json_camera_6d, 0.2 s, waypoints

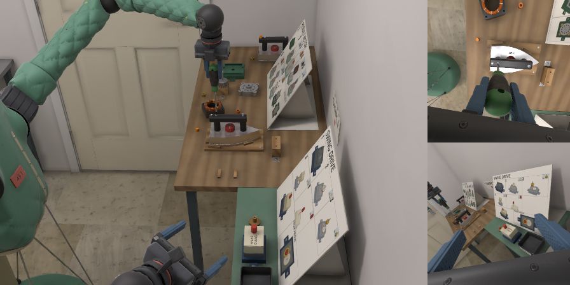R -28 217 1107, 60 -31 74, 74 56 -36, 110. L 2 -233 1767, 6 77 64, 97 10 -21, 31. Base. Camera 1151, -5 -80 -60
{"right": {"position": [-0.028, 0.217, 1.107], "rotation": [0.302, -0.767, -0.566, 0.745, 0.561, -0.362], "gripper": 0.110}, "left": {"position": [0.002, -0.233, 1.767], "rotation": [0.227, -0.635, 0.739, 0.972, 0.099, -0.214], "gripper": 0.031}, "base": [0.000, 0.000, 0.000]}

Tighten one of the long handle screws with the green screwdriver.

{"right": {"position": [-0.027, 0.217, 1.107], "rotation": [0.302, -0.768, -0.565, 0.745, 0.560, -0.363], "gripper": 0.110}, "left": {"position": [0.004, -0.230, 1.770], "rotation": [0.659, -0.513, 0.550, 0.747, 0.363, -0.557], "gripper": 0.022}, "base": [0.000, 0.000, 0.000]}
